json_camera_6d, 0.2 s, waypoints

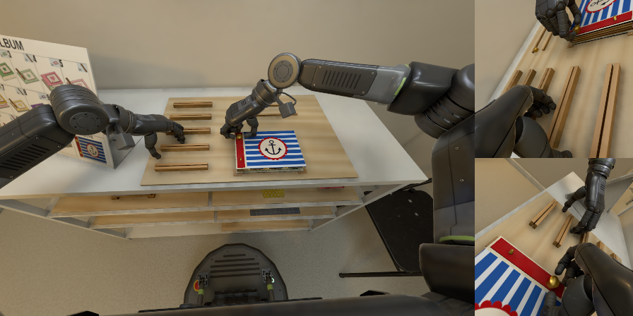R 7 -64 503, -1 57 82, -99 8 -7, 16, tips 17 25 106, 17 69 108, 6 43 74, -9 40 66, -21 39 60. L -211 -34 493, -1 57 83, -67 61 -42, 69, tips 15 -4 124, 20 -88 125, 5 -88 125, -13 -89 122, -27 -92 108. Base. Head -3 47. Camera 1270, 1 -57 -82
{"right": {"position": [0.007, -0.064, 0.503], "rotation": [0.105, 0.817, -0.567, -0.994, 0.083, -0.065], "gripper": 0.016, "thumb": [0.017, 0.025, 0.106], "index": [0.017, 0.069, 0.108], "middle": [0.006, 0.043, 0.074], "ring": [-0.009, 0.040, 0.066], "little": [-0.021, 0.039, 0.060]}, "left": {"position": [-0.211, -0.034, 0.493], "rotation": [0.739, 0.558, -0.377, -0.674, 0.608, -0.421], "gripper": 0.069, "thumb": [0.015, -0.004, 0.124], "index": [0.020, -0.088, 0.125], "middle": [0.005, -0.088, 0.125], "ring": [-0.013, -0.089, 0.122], "little": [-0.027, -0.092, 0.108]}, "base": [0.000, 0.000, 0.000], "head": [-0.054, 0.821]}

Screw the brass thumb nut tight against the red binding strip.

{"right": {"position": [0.005, -0.062, 0.503], "rotation": [0.560, 0.682, -0.470, -0.829, 0.456, -0.324], "gripper": 0.016, "thumb": [0.017, 0.025, 0.106], "index": [0.017, 0.069, 0.108], "middle": [0.006, 0.043, 0.074], "ring": [-0.009, 0.040, 0.066], "little": [-0.021, 0.039, 0.059]}, "left": {"position": [-0.212, -0.030, 0.497], "rotation": [0.739, 0.558, -0.378, -0.674, 0.604, -0.425], "gripper": 0.068, "thumb": [0.016, -0.006, 0.124], "index": [0.021, -0.088, 0.125], "middle": [0.005, -0.089, 0.125], "ring": [-0.013, -0.089, 0.122], "little": [-0.027, -0.092, 0.109]}, "base": [0.000, 0.000, 0.000], "head": [-0.054, 0.820]}
